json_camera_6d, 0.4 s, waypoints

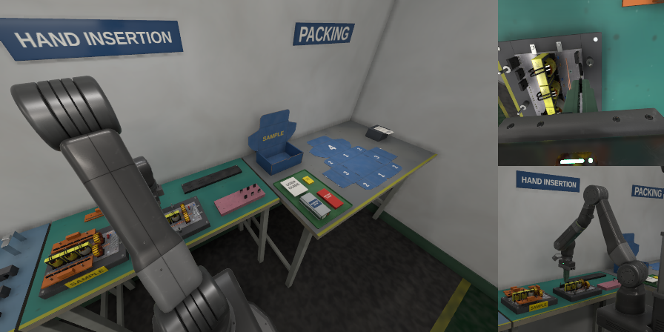R -394 186 764, 0 79 62, -52 -53 67, 4. Base. Camera 701, 0 -78 -62
{"arm": {"position": [-0.394, 0.186, 0.764], "rotation": [-0.857, 0.317, -0.406, -0.515, -0.529, 0.674], "gripper": 0.004}, "base": [0.000, 0.000, 0.000]}

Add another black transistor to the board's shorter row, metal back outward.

{"arm": {"position": [-0.393, 0.191, 0.768], "rotation": [-0.857, 0.315, -0.407, -0.515, -0.531, 0.673], "gripper": 0.000}, "base": [0.000, 0.000, 0.000]}
